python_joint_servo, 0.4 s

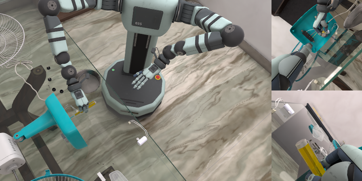R joints 115 50 27 101 -12 4 -81, 575 -221 57, 31 17 -94, 74 58 35, 0, tips 14 35 103, 15 42 104, 5 39 51, -9 36 47. L joints 121 33 44 144 15 49 -49, 386 35 101, 23 -18 -96, -74 60 -29, 24, tips 47 -87 62, 23 -122 80, 4 -125 90, -15 -121 82. Torso joints 637. Camera 1059 -28 1133, -51 3 -86, -13 99 11
right.servo_j([2.009, 0.868, 0.465, 1.758, -0.203, 0.072, -1.416])
right.gripper.move(0.000)
right.move_thumb(0.014, 0.035, 0.103)
right.move_index(0.015, 0.042, 0.104)
right.move_middle(0.005, 0.039, 0.051)
right.move_ring(-0.009, 0.036, 0.047)
left.servo_j([2.109, 0.573, 0.770, 2.512, 0.267, 0.847, -0.861])
left.gripper.move(0.024)
left.move_thumb(0.047, -0.087, 0.062)
left.move_index(0.023, -0.122, 0.080)
left.move_middle(0.004, -0.125, 0.090)
left.move_ring(-0.015, -0.121, 0.082)
torso.move(0.637)

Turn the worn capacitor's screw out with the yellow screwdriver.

right.servo_j([2.120, 0.657, 0.439, 1.668, 0.122, -0.084, -1.240])
right.move_thumb(0.017, 0.065, 0.085)
right.move_index(0.020, 0.017, 0.088)
right.move_middle(0.005, 0.038, 0.052)
left.servo_j([2.110, 0.571, 0.770, 2.512, 0.268, 0.847, -0.857])
left.move_thumb(0.047, -0.087, 0.063)
left.move_middle(0.004, -0.128, 0.086)
